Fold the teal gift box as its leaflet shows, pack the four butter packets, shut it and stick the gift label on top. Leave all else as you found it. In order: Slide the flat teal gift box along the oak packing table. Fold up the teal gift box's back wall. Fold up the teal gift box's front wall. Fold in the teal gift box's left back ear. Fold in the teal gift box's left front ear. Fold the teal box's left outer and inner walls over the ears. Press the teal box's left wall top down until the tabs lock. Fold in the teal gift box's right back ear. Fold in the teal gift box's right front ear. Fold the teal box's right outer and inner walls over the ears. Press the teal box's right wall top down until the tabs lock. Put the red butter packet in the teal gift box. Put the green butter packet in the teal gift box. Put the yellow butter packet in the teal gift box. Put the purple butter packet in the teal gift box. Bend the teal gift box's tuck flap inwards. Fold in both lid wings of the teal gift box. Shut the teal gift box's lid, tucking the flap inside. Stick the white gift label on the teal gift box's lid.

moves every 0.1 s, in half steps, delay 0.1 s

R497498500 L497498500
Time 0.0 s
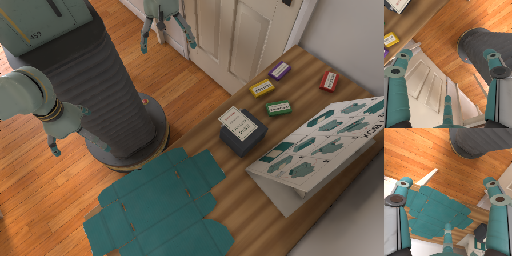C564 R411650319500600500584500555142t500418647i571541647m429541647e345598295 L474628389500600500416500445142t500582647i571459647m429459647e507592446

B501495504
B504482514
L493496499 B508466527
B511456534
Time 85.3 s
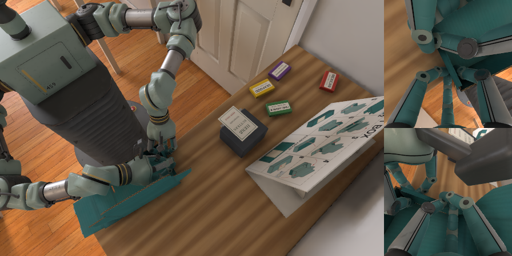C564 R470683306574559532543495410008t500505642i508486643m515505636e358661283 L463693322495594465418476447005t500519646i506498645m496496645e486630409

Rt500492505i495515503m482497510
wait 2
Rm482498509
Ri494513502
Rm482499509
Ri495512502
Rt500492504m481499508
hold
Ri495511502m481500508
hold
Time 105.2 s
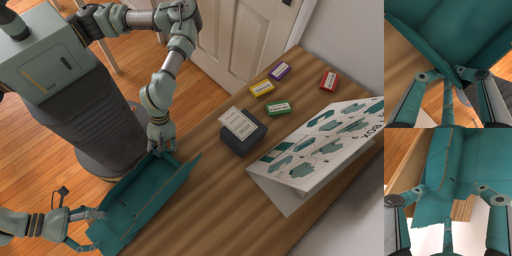C564 R418684263581558504545442433092t500446646i546527646m453527646e302662274 L462693321495594465419476447005t500518645i504494644m494496645e486630409

Li493507495
R492492501
R483486498
R475480492 Lm511506494
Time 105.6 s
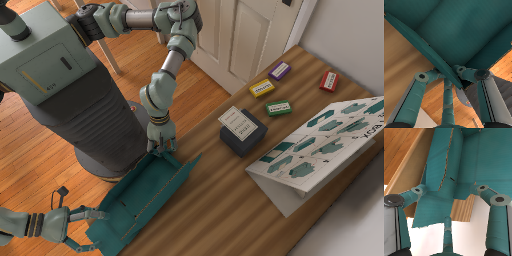C564 R418684263581558504545442433092t500446646i546527646m453527646e302661274 L462693322494594465419476447005t500518645i504494644m494497645e486630409

R471474488
R470470482 Lt500492496m510506494
R472466481t500499500
R479474485
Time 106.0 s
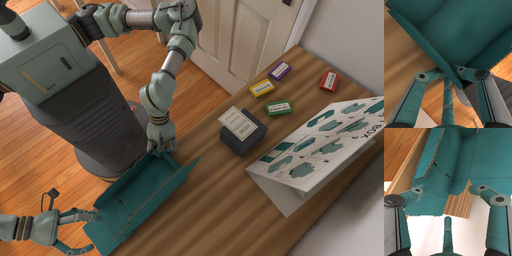C564 R413680260581558504545441433092t500447646i546527646m453527646e298660274 L462693321494594465419476447005t500518646i505495644m494497645e486630409

Lt500491496
hold
Li493506495
hold
hold
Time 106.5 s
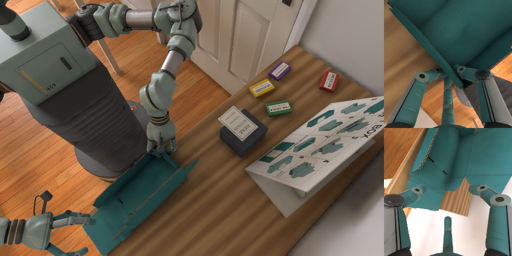C564 R411678259581558504545441433092t500446646i546527646m453527646e296658275 L462693321495594465418476448005t500518646i505495644m494497645e486630409

hold
hold
R502496501
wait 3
R532504496496500502500i501500500
R564512490493498502500
R590518488490498502500
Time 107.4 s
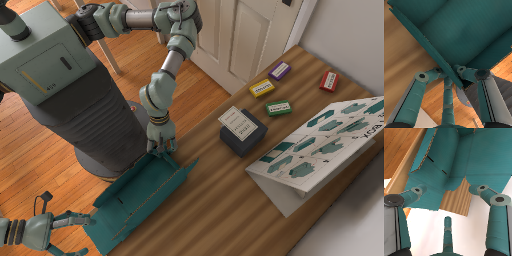C564 R413678258581558504545441433093t500446646i547527646m453527646e301658274 L462693321495594465418476447005t500518646i505495644m494497645e486630409

R596520493490498502500
R588518508490498499500
R580516524492496501500
R568512537492496501500
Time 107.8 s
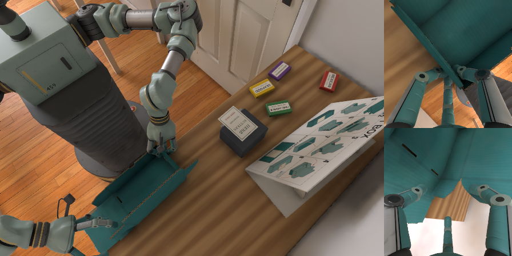C564 R427681257581559502547439437093t500446646i547527646m453527646e312659273 L462693321495594465418476448005t500519646i505496644m494497645e486630409

R562508548490494499500
R559506554490494499500
R557506557490494499500
R554508554493494499500
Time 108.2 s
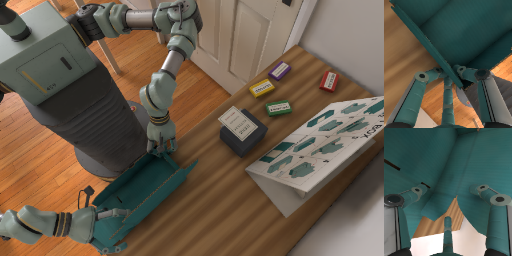C564 R438684263580559502549435441093t500446646i547527646m453527646e322660273 L462693321495594465418476448005t500518646i505496644m494497645e486630409

R546512548493494499500
R532518536
R516526524
R502530513
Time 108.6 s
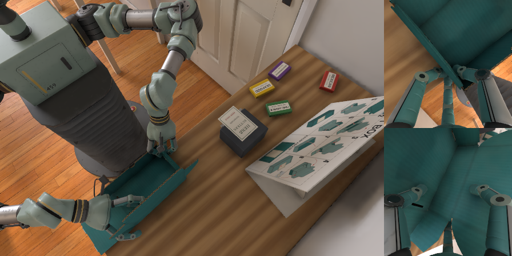C564 R447687271581559502551433446093t500446646i547527646m453527646e330662274 L462693322495593465418476448005t500519646i505496644m494497645e486630409

R495532506
R495530503
Rt500492501
Rt500488501
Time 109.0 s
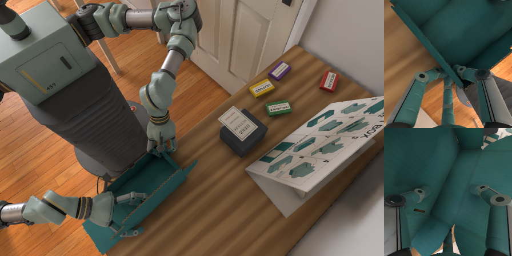C564 R446689273581559502551433446087t500455645i547527646m453527646e329663274 L462693322495593465418476447006t500519646i505495644m494496645e486630409

Rt500485501
Rt500483501
Rt500481501
Rt500479501
Rt500477501
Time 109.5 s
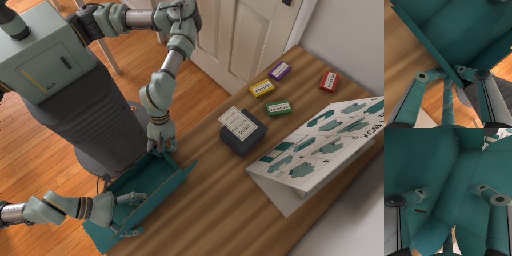C564 R447689273581559503551433445087t500454645i547527646m453527646e329663274 L462693322495593465418476447006t500519646i505495644m494496645e486630409

Rt500476500
Rt500475500
Rt500474499
Rt500473499
Rt500481500i498499500m502499500
R497528503t500492500
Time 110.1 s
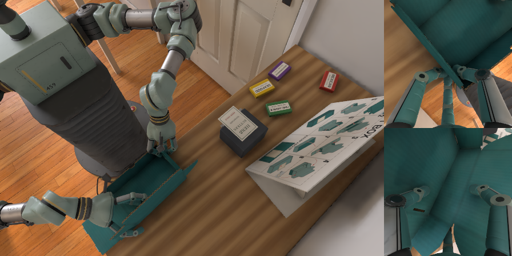C564 R447688273581559502550433446088t500452646i547527646m453527646e329663274 L462693322495593465418476447006t500519646i505495644m494496645e486630409

R495530503t500494500i496498500m504498500
R490528505499504502500t500495500
R485524505497508500500t500499501i496498500m504498500
R478524507497512500500t500501502i492495500m508495500
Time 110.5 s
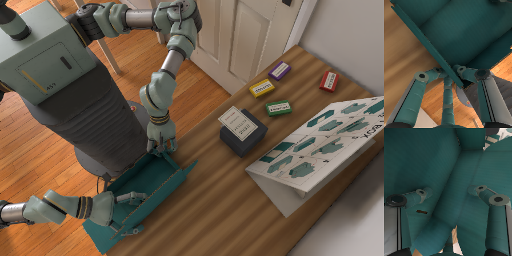C564 R446690274581559501550433445078t500459644i543525646m457526646e329664274 L462693322495593465418476448006t500519646i505495644m494497645e486630409

R472522511497514500500t500503501i490494499m510493499
R470520511500514500500t500501501i491494499m509492499
R470518514502514501500t500497501i496498499m506493499
R471518515502514501500t500494502i499500500m504494500
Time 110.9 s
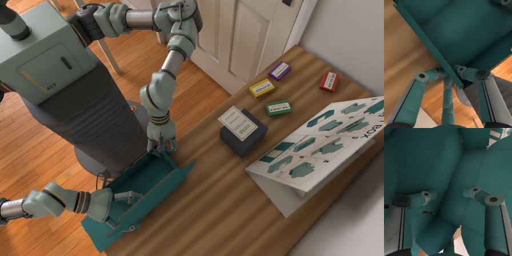C564 R443691275581559496546432443062t500467644i534519645m463526646e326665274 L463693322495594465418476448005t500519646i505496644m494496645e486630409

R472518518502514501500i501501501m503495500
R472518518502514501500t500492502
R473518516502512501500t500490503m503494501
R478518513502510501500t500488503m504493501 Li491506495m510506494
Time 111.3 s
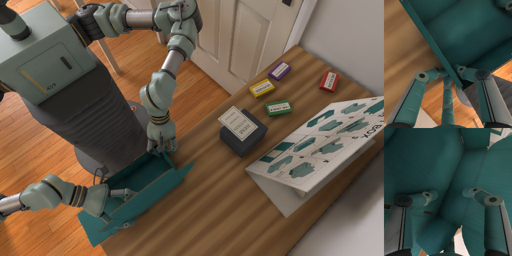C564 R439692277580558490542432440062t500469644i535520646m463528646e323666274 L462693322495594465418476448005t500518646i506496644m495496645e486630409

Rt500486503m504492500
Rt500484503m505491500
Rt500482503m506490499 Lt500490496i491506494
Rt500480503m506489499
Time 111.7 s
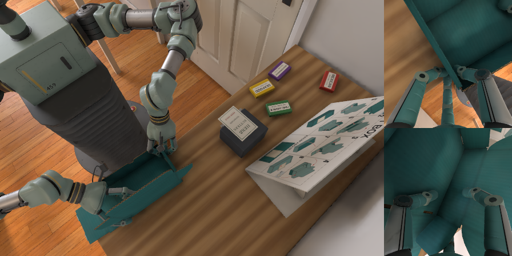C564 R438691277580558487539432439062t500469644i535520646m463527647e321666274 L462693322495593465418476448005t500518646i506496644m495496645e486630409

Rt500478503m506488499
Rt500477503m506487498
Rt500476503m507487498
Rt500475503m507487498
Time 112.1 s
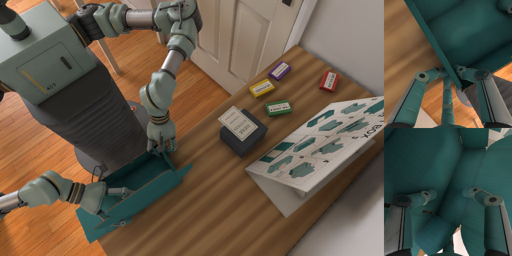C564 R438691277581558487539432438062t500466645i535520646m463523647e321666274 L462693322495594465418476448005t500518646i506496644m495495645e486630409

Rt500474502m507488498
Rt500474502m507488498
Rt500473502
R493526508t500472502m508489498
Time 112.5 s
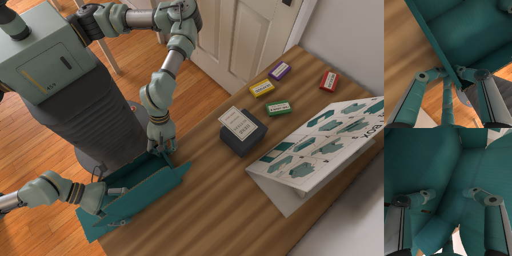C564 R438691277581557487539431439062t500464645i535520646m464520647e321666274 L462693322495594465418476448005t500518646i506496644m495495645e486630409

Rt500493502i498499500m505496499
R492528512t500501501i493496499m508496499
R491530513t500508499i486492496m516492496
R491526511t500512497i479488493m523484492
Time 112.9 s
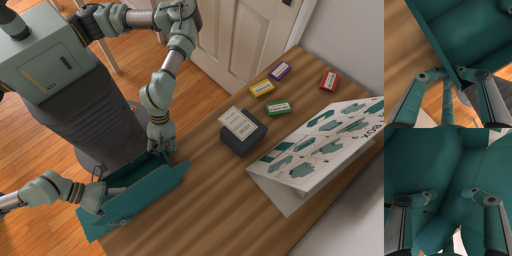C564 R437692278580558487539432438053t500471644i528517645m466525647e321667274 L462693322495593465418476448005t500518646i506496644m495495645e486630409

R492522509t500506498i487492495m519484493
Rt500497501i499499500m509489497
Rt500490504i508505504m500495500 Li490507494m510508493
Rt500488504i511506504m497497501
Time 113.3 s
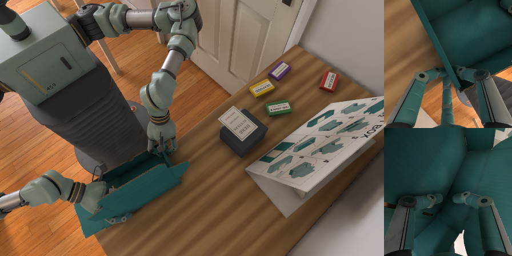C564 R436694278580559487540432438034t500479641i520511643m474518645e320667274 L463693322495594465418476447005t500517646i507495645m495494645e486630410

Rt500487504i510506503m496499501
Rt500486505i507504502m496500501
Rt500486504i506503501m496500500
Rt500485505i504502501m496501501
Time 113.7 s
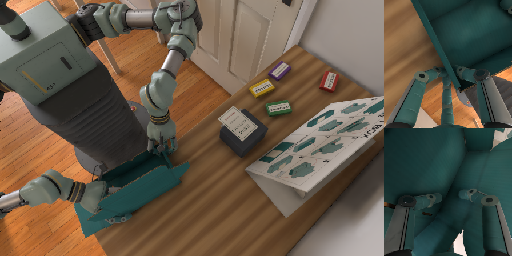C564 R436693278580559487540432438045t500478642i529517646m470519646e320667274 L463693322495594465418476447005t500517646i507495645m495494645e486630410

R498508506
R497502503t500485504i502501500
R497496500t500482504i503502500m498501500
R497490497t500482504i504502500m497501500
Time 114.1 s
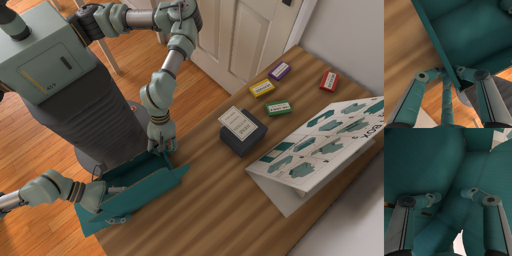C564 R436693278580559487540432438051t500476643i532518646m467520647e321667274 L463693322495594465418476447005t500517646i507495645m495494645e486630410

R497486497t500482504i504502500
R498484496t500480503i504503500m496502500
R492482493t500480502i504502500m496502500
R484478488t500479501i504503500m495503500
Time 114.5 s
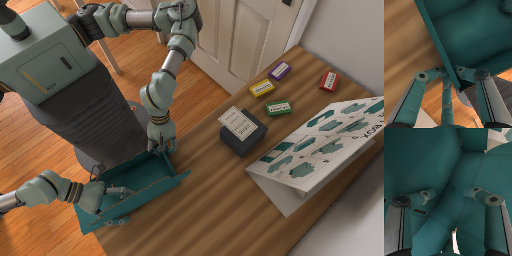C564 R436690277580559487540432438068t500460646i537521646m463522646e320665273 L463693322495593465418476448005t500517646i507496645m496494645e486630409

R467474480t500481501i504502500m496502500
R447470470t500483500i505503500m496502500
R428466461t500488500
R414462455t500494499
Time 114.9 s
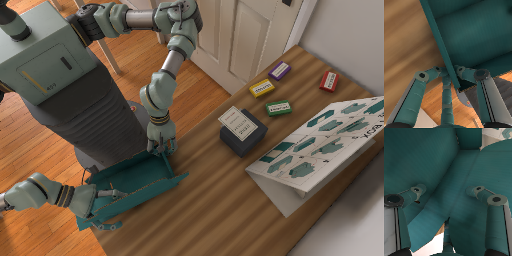C564 R429685273580559487540433438089t500440646i542524646m458524646e313661273 L462693321494593465418476448005t500517646i507497645m496495644e486630409

R412462464507500504500t500502500i505503500m495503500
R425466489526502509500t500507500
R443468517545506515500
R457468537558508521500t500505500
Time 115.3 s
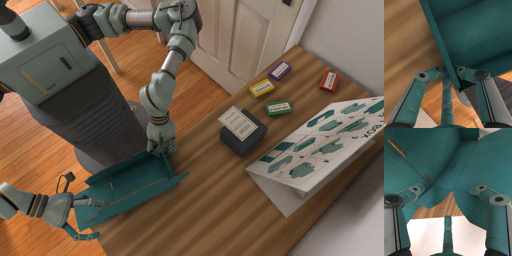C564 R416680270577563493541442430092t500444646i546527646m454527647e302657273 L462693321495593465418476448005t500517646i507497645m496495644e486630409

R471472549564508524500
R489474559564506524500
R514478573563506522500
R543480585561506521500
